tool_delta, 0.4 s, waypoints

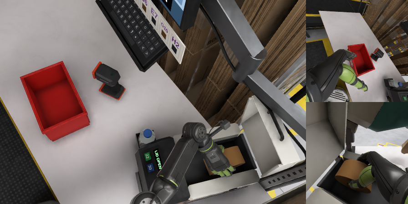R 354 1020 258, 55 81 21, 34 1 -94, 64, tips 16 6 125, 21 85 125, 4 85 125, -13 85 122, -27 85 109. L -474 834 390, 79 61 3, 32 -38 -87, 96, tips 15 12 123, 21 -106 124, 4 -106 125, -13 -107 122, -28 -104 102. Camera 1153, 6 90 43, 100 -7 0

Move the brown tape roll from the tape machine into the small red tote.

R501498489500500500485t500530496i500483499m500491499r500496500l500500500 L493503494500500500500
